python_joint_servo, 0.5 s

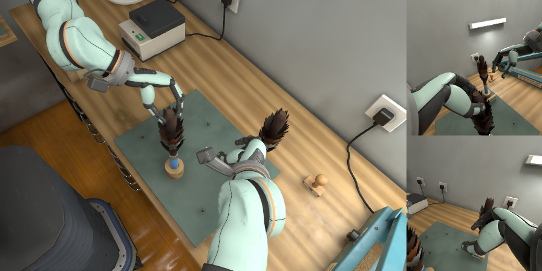R joints 77 90 -62 107 119 -44 54, 541 -238 283, -4 61 -79, 100 6 0, 19, tips 13 18 105, 13 61 105, 5 37 62. L joints 111 40 -80 110 77 -66 133, 474 -118 305, -1 -56 -83, -99 10 -5, 17, tips 13 -24 104, 17 -54 105, 3 -54 105. Torso joints 222. Base. Camera 336 -392 764, 32 38 -87, 82 -57 5
right.servo_j([1.342, 1.565, -1.087, 1.874, 2.080, -0.776, 0.934])
right.gripper.move(0.019)
right.move_thumb(0.013, 0.018, 0.105)
right.move_index(0.013, 0.061, 0.105)
right.move_middle(0.005, 0.037, 0.062)
left.servo_j([1.946, 0.701, -1.394, 1.923, 1.345, -1.151, 2.329])
left.gripper.move(0.017)
left.move_thumb(0.013, -0.024, 0.104)
left.move_index(0.017, -0.054, 0.105)
left.move_middle(0.003, -0.054, 0.105)
torso.move(0.222)
base.move(0.000, 0.000, 0.000)

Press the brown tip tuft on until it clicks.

right.servo_j([1.339, 1.566, -1.088, 1.876, 2.078, -0.773, 0.933])
right.gripper.move(0.018)
right.move_thumb(0.013, 0.018, 0.104)
right.move_index(0.013, 0.060, 0.105)
right.move_middle(0.005, 0.037, 0.063)
left.servo_j([1.949, 0.703, -1.392, 1.922, 1.352, -1.152, 2.327])
left.gripper.move(0.003)
left.move_thumb(0.014, -0.046, 0.096)
left.move_index(0.016, -0.039, 0.100)
left.move_middle(0.004, -0.045, 0.102)
